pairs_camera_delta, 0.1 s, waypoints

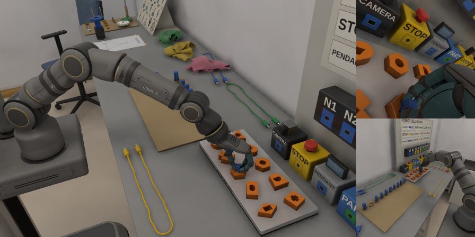R 165 131 824, 11 82 55, 93 11 -35, 8, tips 12 28 105, 21 48 106, 6 49 105. Base. Camera 635, -7 -82 -56

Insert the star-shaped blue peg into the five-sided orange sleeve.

position x=-1 y=-10 z=-7 rotation rx=+0.4 ry=-0.4 rz=-0.1 grip=+3 thumb thumb_x=+0 thumb_y=-2 thumb_z=+0 index index_x=+0 index_y=+2 index_z=+0 middle middle_x=+0 middle_y=+2 middle_z=+0 | base forward=+0 left=+1 turn_left=+0.0
